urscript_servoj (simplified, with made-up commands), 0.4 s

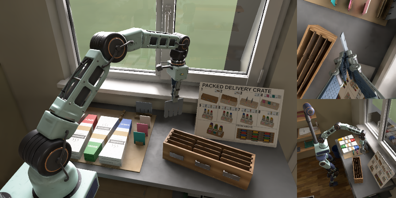R joints 23 46 -14 61 11 75 22, 566 -315 258, -1 1 -100, 85 53 0, 2. Torso joints 382. Base. Camera -342 -384 846, 82 18 -55, 21 -98 -1
servoj([0.4055, 0.8030, -0.2498, 1.0698, 0.1931, 1.3019, 0.3820])
rq_move(252)
set_torso([0.382])
set_base([0.000, 0.000, 0.0000])

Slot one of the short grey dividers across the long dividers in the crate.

servoj([0.6175, 0.7974, -0.2042, 1.0194, 0.1456, 1.3529, -0.0766])
rq_move(255)
set_base([0.000, 0.000, -0.0002])
